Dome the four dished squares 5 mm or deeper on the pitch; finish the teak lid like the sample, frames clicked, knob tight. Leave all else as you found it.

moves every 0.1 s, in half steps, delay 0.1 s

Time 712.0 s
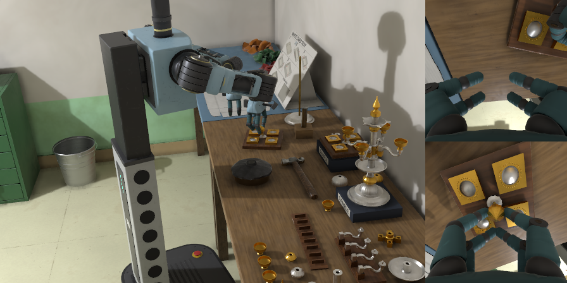C526 R535725728500600500456500410020t519482630i519518630m481505626r481495626e534651654 L513720755500600500499500400034t519525610i519475609m481475610r481525610e447649790

R494496499
R494498499
R496500499
R498504498
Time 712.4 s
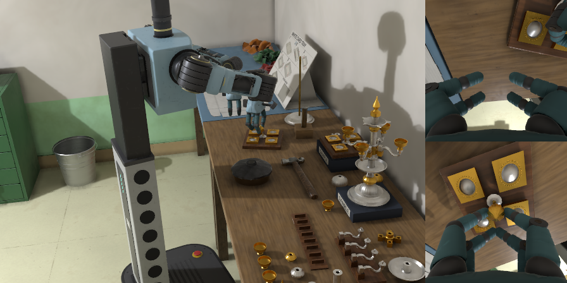C526 R534725728500600500456500410020t519482630i519518630m481505626r481495626e534651654 L513720755500600500499500400034t519525610i519475609m481475610r481525610e447649790

R498504498
R498504498
R498504498
R500506498
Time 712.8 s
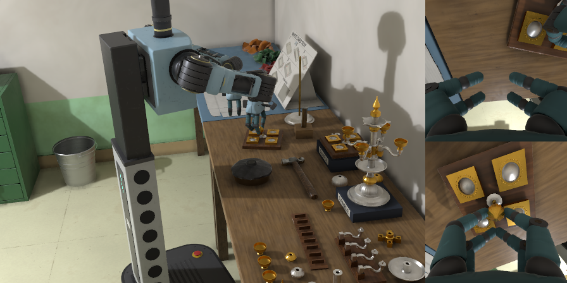C526 R534726729500600500456500410020t519482630i519518630m481505626r481495626e533651654 L513720755500600500499500400034t519525610i519475609m481475610r481525610e447649790

R501506496
R499506496
R499504496500500502500
R498506498
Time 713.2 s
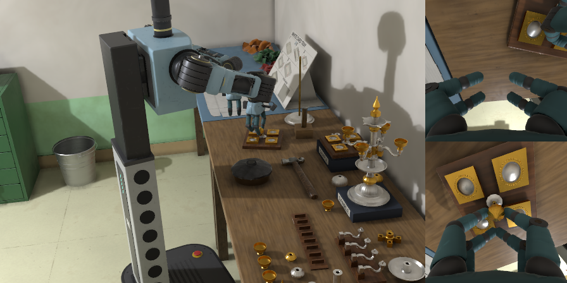C526 R534727729500600500456500410020t519482630i519518630m481505626r481495626e533652654 L513720755500600500499500400034t519525610i519475609m481475610r481525610e447649790

hold
R500506498
R500508498
hold
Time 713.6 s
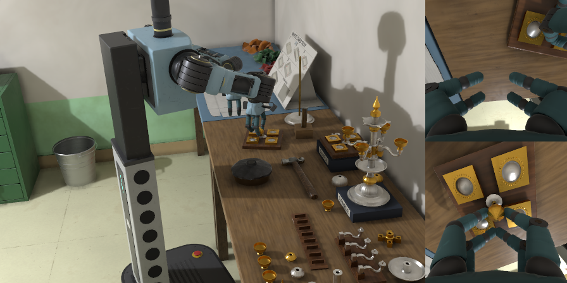C526 R534727729499600500456500410020t519482630i519518630m481505626r481495626e533652655 L513720755500600500499500400034t519525610i519475609m481475610r481525610e447649790

hold
R501506496498500498500
R501504496498502498500
R499504496497502495500
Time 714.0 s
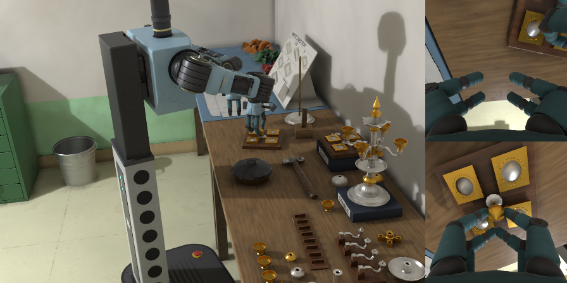C526 R534727729500600500456500410020t519482630i519518630m481505626r481495626e532652655 L513720755500600500499500400034t519525610i519475609m481475610r481525610e447649790

R500498498500500500500
R500498498502498502500
hold
hold
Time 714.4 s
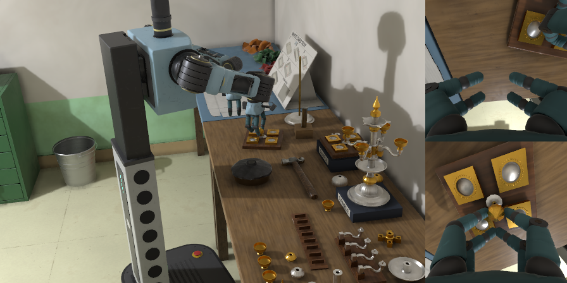C526 R534727729501600499456499410020t519482630i519518630m481505626r481495626e532652655 L513720755500600500499500400034t519525610i519475609m481475610r481525610e447649790

hold
R505502507500540500500
R512502514500580500500
R518504519500610498500
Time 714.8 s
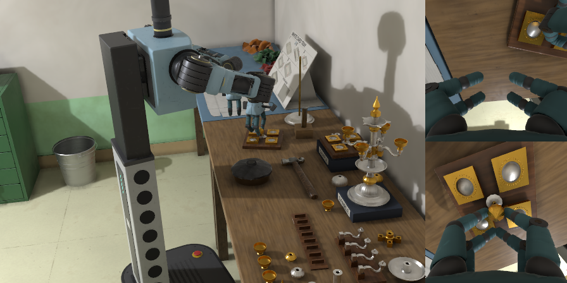C526 R534727729500600499452499412020t519482630i519518630m481505626r481495626e532652655 L513720755500600500499500400034t519525610i519475609m481475610r481525610e447649790

R522504517502618498500
R526504514502620498500
R531504508502622498500
R532504503500622498500e486500514
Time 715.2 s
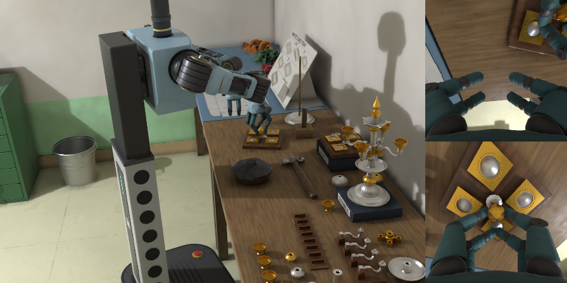C526 R537727732500600499409500459020t518482630i519518630m481505626r481495626e529654659 L513720755500600500499500400034t519525610i519475609m481475610r481525610e447649790

R533504495500622498500e493498507
R532504490502622498500
R531504484502622498500
R529504478502622498500
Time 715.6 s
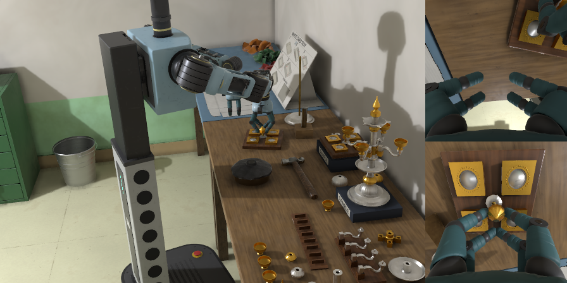C526 R542727733500600499404500528020t518482630i519518630m481505626r481495626e527653660 L513720755500600500499500400034t519525610i519475609m481475610r481525610e447649790

R526504473500622498500
R523504469500622498500
R515504466500622498500e516512472
R511504463500622498500e519514466
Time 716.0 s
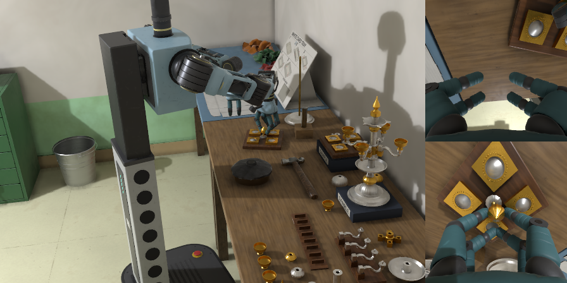C526 R546727730500600499446501584020t518482630i519518630m481505626r481495626e529655658 L513720755500600500499500400034t519525610i519475609m481475610r481525610e447649790

R503506462500622500500e515516466
R497506463500622500500e511522465
R491506464500622500500e507524465
R485504466500622498500
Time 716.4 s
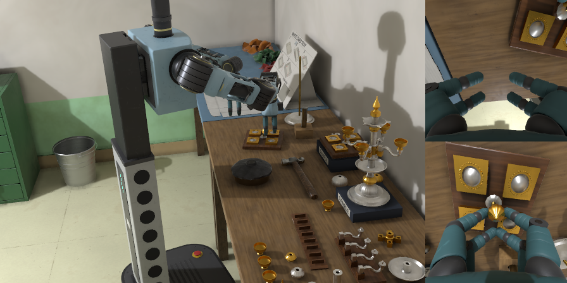C526 R548727725500600500514500599020t518482630i519518630m481505626r481495626e532658651 L513720755500600500499500400034t519525610i519475609m481475610r481525610e447649790

R480504467498622498500
R476506472498620500500
R471506478500620500500
R466506483500622500500
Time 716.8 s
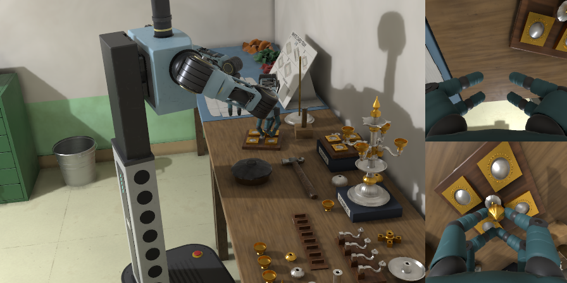C526 R546727720500600500575500566020t518482630i519518630m481505626r481495626e532662645 L513720755500600500499500400034t519525610i519475609m481475610r481525610e447649790

R465506487500622500500e483528490
R464506495498622500500
R464504501498620500500
R465506507498620500500
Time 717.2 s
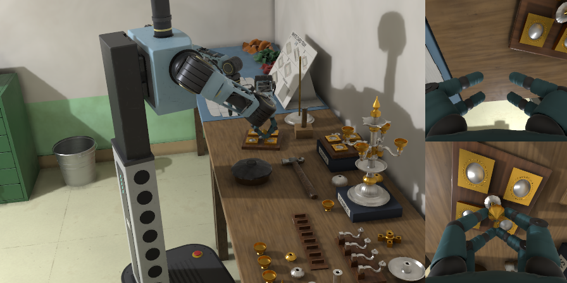C526 R541727718500600500600500501020t518482630i519518630m481505626r481495626e530667642 L513720755500600500499500400034t519525610i519475609m481475610r481525610e447649790

R466506513500622500500
R469506518500622500500
R473506522500622500500i499457468e464518525
R478506527500622500500i499457468e465512531
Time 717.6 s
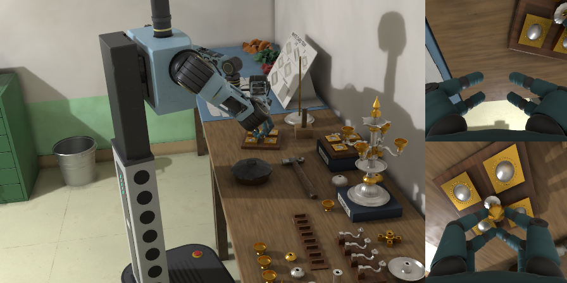C526 R536727720500600500577500436020t518483630i519518630m481505626r481495626e524672644 L513720755500600500499500400034t519525610i519475609m481475610r481525610e447649790

R482506528500614500500i499456468e467508534
R489506521500582500500i499456469
Ri499456469
Ri499456469
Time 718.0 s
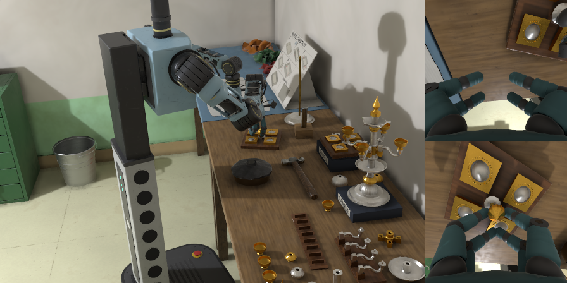C526 R533727723501600500522499403020t518483630i519519630m481505626r481495626e519674649 L513720755500600500499500400034t519525610i519475609m481475610r481525610e447649790

Ri499456469
Ri498456469
Ri498456469
R500500502t500514494i499475488m500485491r500515491
R500492502t500499500i500499500m500499500r500499500
R500488502t500498500i500502500m500502500r500498500
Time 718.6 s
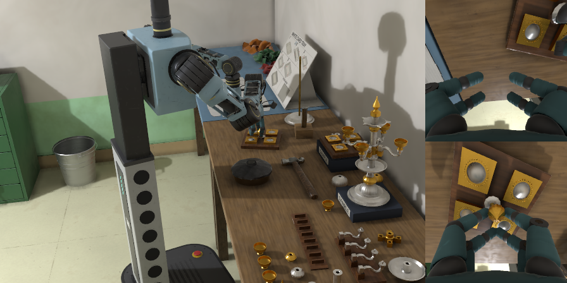C526 R533727724501600499516499401020t518483630i519519630m481505626r481495626e518674649 L513720755500600500499500400034t519525610i519475609m481475610r481525610e447649790

Rt500496500i500503500m500504500r500496500
R498492500500500500500t500494501i500505500m500511502r500491502
Rt500493501i500505500m500513503r500488503
R499496490500476500500t500497501i500502500m500513504r500487504
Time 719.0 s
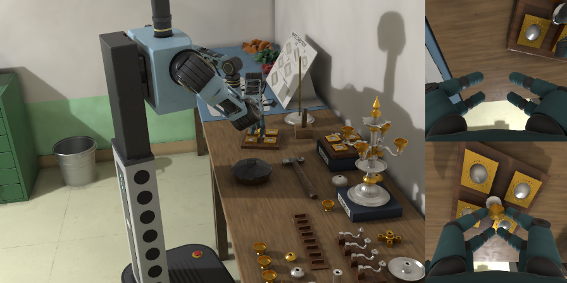C526 R533726725500600499516499401029t518478630i519523631m481510627r481490627e519673649 L513720755500600500499500400034t519525610i519475609m481475610r481525610e447649790

R505498480500434500500m500510503r500490503
R512498473500394500500
R518500470500372502500m500504501r500496501e542482472
R522500473500364502500e544474474
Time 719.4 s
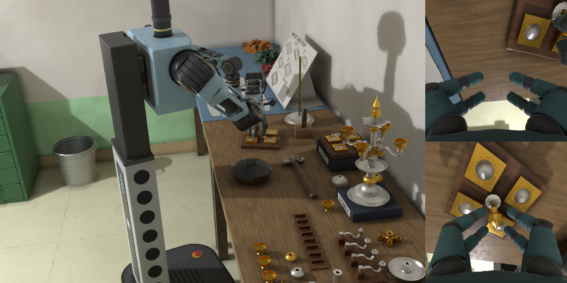C526 R534726722501600499544499410034t518475631i519526631m481523631r481478630e521673647 L513720755500600500499500400034t519525610i519475609m481475610r481525610e447649790

R527498478500364502500e543470480
R529498484500364502500e536468487
R532500488500364502500e531468496
R535500497500362502500e528466504
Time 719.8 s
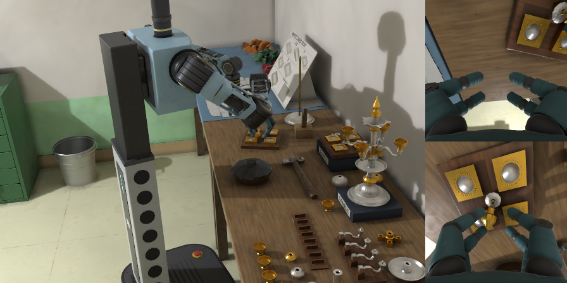C526 R538726719501600499595499469034t518475631i519525631m481524631r481476631e528669643 L513720755500600500499500400034t519525610i519475609m481475610r481525610e447649790

R534498505500362500500e522466513
R531498510500362500500e517466521
R528498516500364500500e510466526
R523500521500364500500e505468533
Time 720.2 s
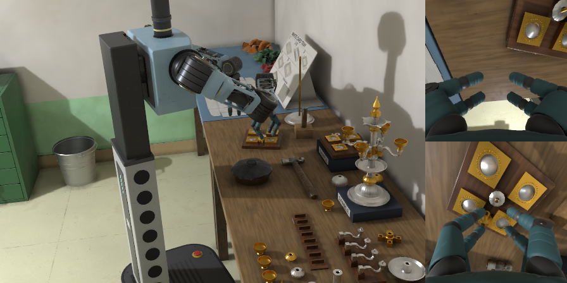C526 R544726719500600499588500547034t518475631i519525631m481524631r481473631e532663644 L513720755500600500499500400034t519525610i519475609m481475610r481525610e447649790

R521500525500362500500
R514500528500362500500
R506498531500362500500
R497498532500362500500
